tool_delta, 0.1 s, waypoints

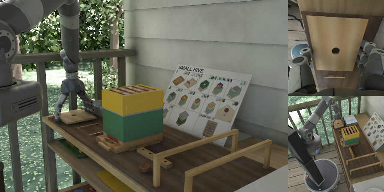R -336 408 1372, 0 100 0, 80 0 60, 141, tips 0 -83 177, 30 81 179, 0 81 179, -30 81 179. Base. Camera 445, 0 23 97, 100 0 0

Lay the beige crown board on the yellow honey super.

R499499480501501499486t500514503i500492502m500491502r500491502 B500500500
